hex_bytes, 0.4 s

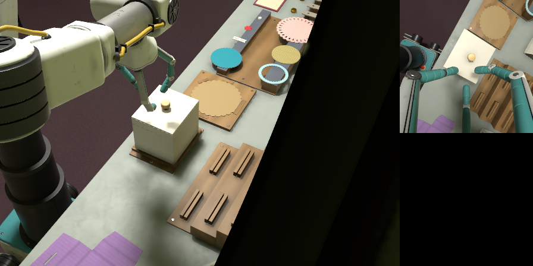R -92 767 781, 13 97 21, 88 -2 -47, 38, tips 0 -25 200, 22 13 199, -22 13 199. Base. Camera 978, 1 75 66, 100 -1 0

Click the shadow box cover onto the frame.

6D77FE628813A5F810C83800800800800800800800800800800800800
